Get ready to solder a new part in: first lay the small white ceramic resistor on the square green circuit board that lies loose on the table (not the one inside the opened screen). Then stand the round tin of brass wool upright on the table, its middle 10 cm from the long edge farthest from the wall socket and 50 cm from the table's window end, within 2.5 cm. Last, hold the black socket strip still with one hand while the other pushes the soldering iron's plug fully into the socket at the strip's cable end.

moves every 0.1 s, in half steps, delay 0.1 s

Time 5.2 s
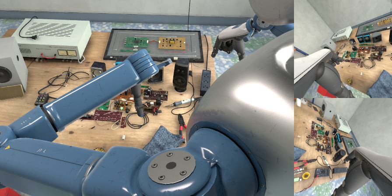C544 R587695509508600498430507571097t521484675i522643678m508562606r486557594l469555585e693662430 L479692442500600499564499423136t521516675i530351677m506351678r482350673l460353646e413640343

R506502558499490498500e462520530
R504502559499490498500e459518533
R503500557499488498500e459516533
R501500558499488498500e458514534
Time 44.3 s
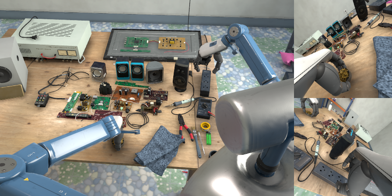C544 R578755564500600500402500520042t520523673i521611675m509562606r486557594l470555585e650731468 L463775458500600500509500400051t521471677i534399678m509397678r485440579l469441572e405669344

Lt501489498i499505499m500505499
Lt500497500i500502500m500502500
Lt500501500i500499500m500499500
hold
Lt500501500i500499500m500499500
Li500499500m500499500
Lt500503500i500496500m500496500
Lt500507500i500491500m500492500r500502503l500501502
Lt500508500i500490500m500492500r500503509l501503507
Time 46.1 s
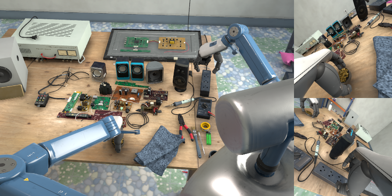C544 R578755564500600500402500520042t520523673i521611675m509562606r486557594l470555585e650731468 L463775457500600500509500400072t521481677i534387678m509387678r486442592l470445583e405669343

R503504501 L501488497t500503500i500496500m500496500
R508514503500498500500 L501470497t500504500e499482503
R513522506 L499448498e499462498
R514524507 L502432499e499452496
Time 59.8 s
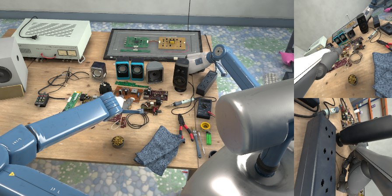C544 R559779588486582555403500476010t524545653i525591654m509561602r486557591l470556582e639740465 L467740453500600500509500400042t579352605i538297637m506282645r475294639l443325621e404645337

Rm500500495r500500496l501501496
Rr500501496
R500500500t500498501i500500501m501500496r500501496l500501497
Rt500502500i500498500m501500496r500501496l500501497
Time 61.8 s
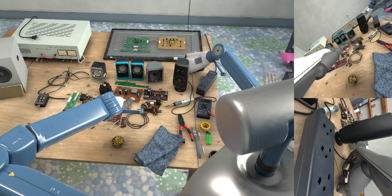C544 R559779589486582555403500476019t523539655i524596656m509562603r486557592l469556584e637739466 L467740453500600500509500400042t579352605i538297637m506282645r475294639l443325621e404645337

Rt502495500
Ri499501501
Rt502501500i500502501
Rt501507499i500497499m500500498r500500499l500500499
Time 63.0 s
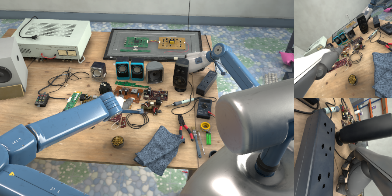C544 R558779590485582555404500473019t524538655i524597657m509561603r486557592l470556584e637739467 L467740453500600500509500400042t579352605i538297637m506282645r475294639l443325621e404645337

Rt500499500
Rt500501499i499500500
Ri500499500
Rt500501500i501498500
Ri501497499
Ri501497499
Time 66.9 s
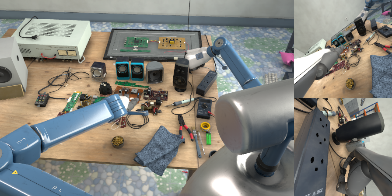C544 R557776592477586545406492466013t525541654i525590656m509562591r486559580l469559573e630732474 L475742455501600504505504400042t579352605i538297637m506282645r475294639l443325621e405648339

R518472484470520499500t500505498i501495498r500502499 L608522533518514497500
R519476482470520499500t500506498m500501499 L606524533518514497500
R519476484468520500500i501494498 L606524533518514497500e530568565
R519478484468520502500 L606522535520514496500e531570563
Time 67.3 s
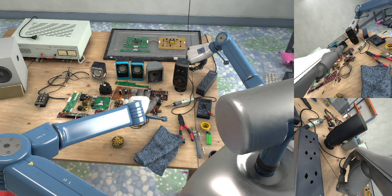C544 R561772588482594529403487482014t524541655i525590656m509564589r486560580l469559573e631729476 L496746463503599515496515401042t579352605i538297637m506282645r475294639l443325621e409657352

R519478484468520502500t501507498i501493498 L606522533521516498500e534572558
R519478482470520499500i501494498 L606524533521514498500e537578556
R520478481470520499500i501493497 L606522533520514496500e544576556
R523478482470520499500 L606522533520514496500e549582554
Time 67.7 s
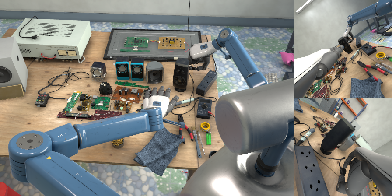C544 R565769584484598509401484500014t524542655i525590657m509564589r486560580l469559573e631726478 L518751471506596527487528405042t579352605i538297637m506282645r475294638l443325621e417670365

R526480479468520502500t500507497 L606524533520514496500e552582550
R526478479468520502500 L604526534520514496500e555582547
R527478476468520500500 L604524534520514496500e558578544
R527478476468518500500 L592522530518512497500
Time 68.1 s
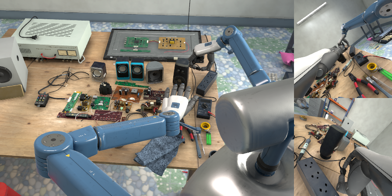C544 R570765579483598490403485517014t524541655i525590657m509564589r486560580l469559573e633723478 L540756479511592537478539411042t579352605i538297637m506282645r475294638l443325621e428684376

R529478476470518499500 L572514523514510499500
R531480475470520499500 L542508513510506498500
R532482472468520500500 L519502505
R532486472468520502500
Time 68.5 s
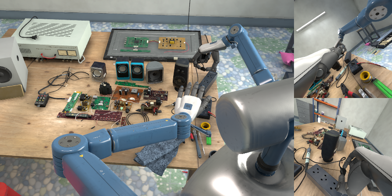C544 R576762573480594471406491534014t524541655i525590657m509564589r486560580l469559573e637722478 L553759483514589544473546415042t579352605i538297637m506282645r475294638l443325621e437694382

R535492469468520502500
R533496470472518500500
R530498473474514500500
R520498481482510498500
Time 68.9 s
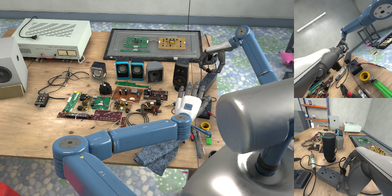C544 R583760567474586456412498547014t524541655i525590657m509564589r486560580l469559573e642724476 L553759483514589544473546416042t579352605i538297637m506282645r475294638l443325621e437696381

R511498489
Ri501494498l500501499
Rt500506498i501495498
Rt500503499i501497499m500500501l501500500
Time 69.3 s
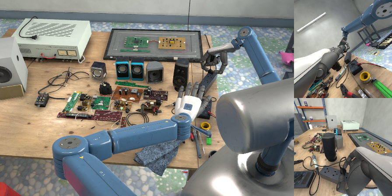C544 R585760565473583451413501550014t524542655i525590657m509564589r486561579l469560572e644724475 L553759483514588544473547416042t579352605i538297637m506282645r475294638l443325621e437696381

R499498496m500499502r500500502l501499502 L501498502
R496502495497500499500m500499503r500499503 L508506516493502503500
R494508491497498499500m500499503l501499502 L517516536485504506500e539448549
R492512490499498496500 L526524561476506510500e566422573
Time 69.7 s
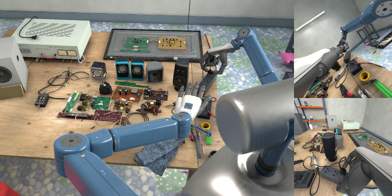C544 R584761565474583450413502550014t524542655i525590657m509563591r486560582l469559574e643724475 L554760485514590541472543414042t579352605i538297637m506282645r475294638l443325621e438695383

R494510491499498496500 L528530575470506512500e581440573
R495504493 L531532578468506511500e587478562
Rm500500501r500500501l500500501 L528532571473506508500e586514550
L523532553484504504500e568538531
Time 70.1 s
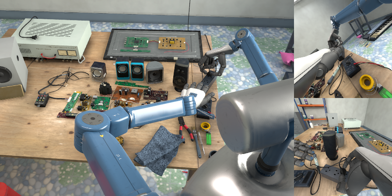C544 R583764563476583449413504549014t524542655i525590657m509563593r486560582l470558575e642725475 L560769499508598520465521409042t579352605i538297637m506282645r475294638l443325621e453683397

L514538535494502502500e548562513
L508540520e528582495
R499496498 L503538514503498501500e521584487
L502532506e516570487
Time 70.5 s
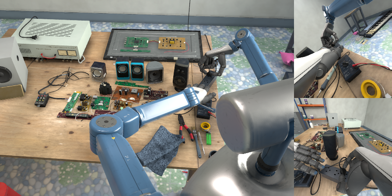C544 R583763563476583449413504549014t524542655i525590657m509563594r486560583l469558575e643725475 L563777506506599513463514408042t579352605i538297637m506282645r475294638l443325621e464692400

L500524500e510552487
L499512498
hold
Lm500503504
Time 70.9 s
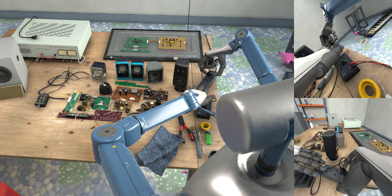C544 R583763563476583449413504549014t524542655i525590657m509563594r486560583l469558575e642725475 L563780507506599515463516408043t579352605i538297637m506280642r475294638l443325621e465702398

Lm500504504
hold
R502500499 L497504499
R503506501499502498500 L497506497m500505505e508512499
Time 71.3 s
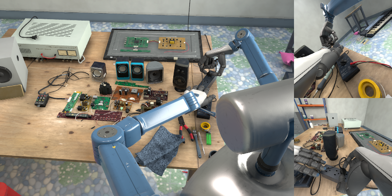C544 R583763563476583449413504549014t524542655i525590657m509563594r486560583l469558575e642725475 L563780507506599516463517408043t579352605i538297637m506280642r475294638l443325621e465703398

R503512503499504496500 L499506496m500505506e509520496
R504516505 L499506496
R506516504
R506512504 Lm501506507
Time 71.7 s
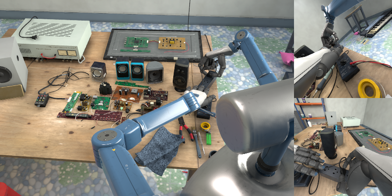C544 R584767565476582449414506550014t524542655i525590657m509563594r486560583l469558575e642725475 L563781507506598516463517409043t579352605i538297637m506280642r475294638l443325621e465706397

R504508505 Lm501507508
R505508507502500499500 L497504497m501507509
R503510503t500504498i500496498 Lm500508509
R503510501t500505498m500500498r499501498l501500499
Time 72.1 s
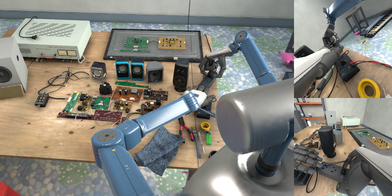C544 R585769566476583449414506550014t524541655i525590657m509563594r486560583l469558575e640724476 L563781507506598517463518409043t579352605i538297637m506280643r475294638l443325621e465706396

R502512499t499506497i500495498m500501497r499501497l501501498
Rt499507498m500501497l500501498 Lm500508509
Ri500494499m500501498r500501498l500501498
Rt498508498m500500498 Lm500509510
Rt500508498i501493498r500501499
hold
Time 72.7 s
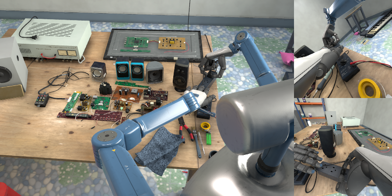C544 R585769566476583450413505550015t525540655i525589656m509564590r486561580l469559573e640724476 L563781507506598517463518409042t579352605i538297637m506281643r475294638l443325621e465706397

R504504499 Lm500509510
R503498497
R501490497 Lm500510510
R501486497 Lm500510510
R501486497
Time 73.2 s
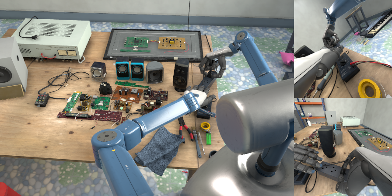C544 R585769566476583450414506550014t526541655i525589656m509564589r486561580l469559573e640724476 L563781507507598517463518409042t579352605i538297637m506282644r475294638l443325621e465706396

Lm500509510
R502490499
Lm500509510
hold
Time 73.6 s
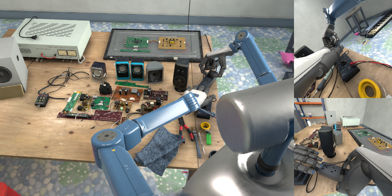C544 R585768566476583449414506550014t525541655i525590657m509564589r486561580l469559573e641723476 L563781507507598517463518409042t579352605i538297637m506282644r475294638l443325621e465706396

R499492498
R499490498
R499488498
Lm500510510
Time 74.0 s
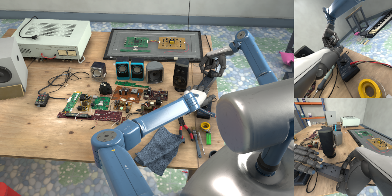C544 R585767566476583449414506550014t524541655i525589657m509564589r486561580l469559573e641723476 L563781507507598517463519409042t579352605i538297637m506282645r475294638l443325621e465706396

hold
hold
R502500499t501509497i501491496 Lm500509510
R502504499t502513494i502487493m500500501
R502506499t502515494i502485493
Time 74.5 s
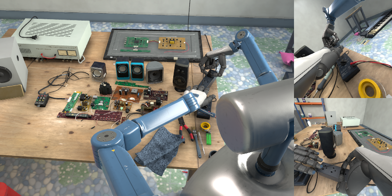C544 R585767566476583449414506550014t524541655i525589657m509564589r486561580l469559573e641723476 L563781507507598518463519409041t579352605i538297637m506283645r475294638l443325621e465706396

R499504498t502512495i502489494
R499502496500500500500t501504499i501496499m500500499
Rt500499500i500501500m500500499
hold
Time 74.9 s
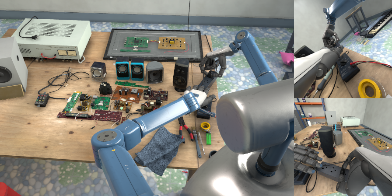C544 R585768567476583449414506550014t525541655i525589657m509564589r486561580l469559573e640723477 L563781507507598517463518409042t579352605i538297637m506282645r475294638l443325621e465706396

Rt500498500i500502500
Ri500502500 Lm500510510
Rt499496500i499504500
Rt499494500i499507500m500499505r500498503l501498503
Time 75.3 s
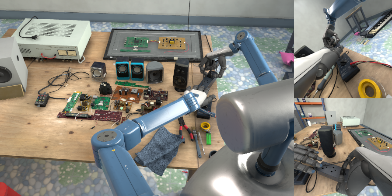C544 R585769566476583449414506550017t525539655i525591657m509564589r486561580l469559573e640723477 L563781507507598517463518409042t579352605i538297637m506282645r475294638l443325621e465706396

Ri499507500m500499508r500496505l501497504
Rt500498500i499506500m500499508r500496506l501497508
Ri499504500m500500509r500499508
Ri499501500m500500508r500500506
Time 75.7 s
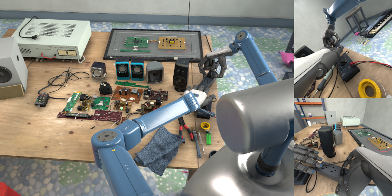C544 R585769566476583449414506550025t524534655i524599657m509562597r486557586l469556579e640723476 L563781507507598517463518409042t579352605i538297637m506282645r475294638l443325621e465706396

Ri500499500m500500507r500500506l500500502
Rr500500503l500500502
Rr500500503l501500503 Lm500509509
Rl501500502
Rl501500502
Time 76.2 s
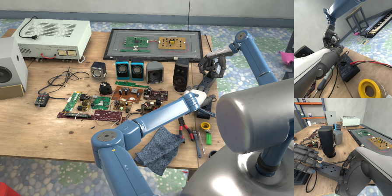C544 R585769566476583449414506550024t524535655i524599657m509562605r486557593l470556583e640723476 L563781507507598517463518409041t579352605i538297637m506283645r475294638l443325621e465706396

hold
R504492505 L498498494e508498503
R513482516 L496482491e504506499
R522466523 L494462485e498520490
R530448522 L491446478m499506507e492524484
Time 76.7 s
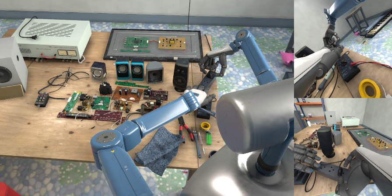C544 R587767569476583449414506550024t524535655i524599657m509562605r486557594l470556585e639721478 L563778506506598516463517409039t579352605i538297637m506288650r475294638l443325621e465707396

R538432515 L485436463m500498498
R546422508 L478430444m500493493
R544426502 L473432433m500492491
R536438499 L472436429
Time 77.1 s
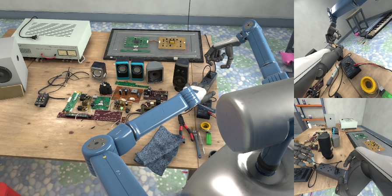C544 R595754572476583449414506550024t524535655i524599657m509562605r486557594l470556585e641713481 L560766498506599516464517408040t579352605i538297637m506286649r475294638l443325621e458709391

R522460496 L475446437
L480458450
R501494497 L489474468
L494488485
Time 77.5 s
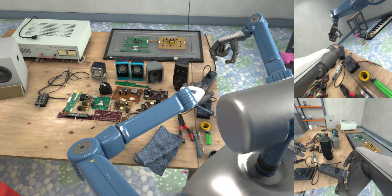C544 R599747572476583449414506550024t524535655i524599657m509562605r486557594l470556585e644710482 L555756487506599516464517408041t579352605i538297637m506283645r475294638l443325621e448707386

hold
hold
L501498497
hold
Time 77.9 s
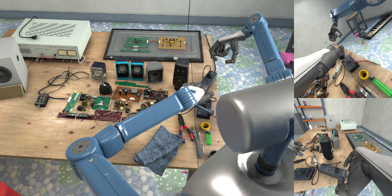C544 R599747572476583449414506550024t524535655i524599657m509562605r486557594l470556585e644710482 L554755486506599514463515408041t579352605i538297637m506283645r475294638l443325621e447705386

hold
hold
hold
hold
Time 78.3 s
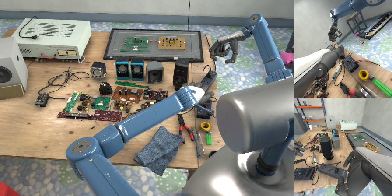C544 R599747572476583449414506550024t524535655i524599657m509562605r486557594l470556585e643710482 L555756486506599514463515408041t579352605i538297637m506283645r475294638l443325621e447705386

hold
hold
hold
hold
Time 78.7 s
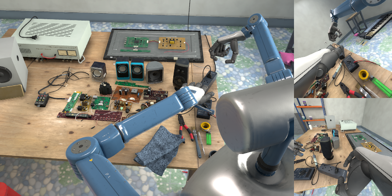C544 R599747572476583449414506550024t524535655i524599657m509562605r486557594l470556585e643710482 L555756486506599514463515408041t579352605i538297637m506283645r475294638l443325621e447705386

done
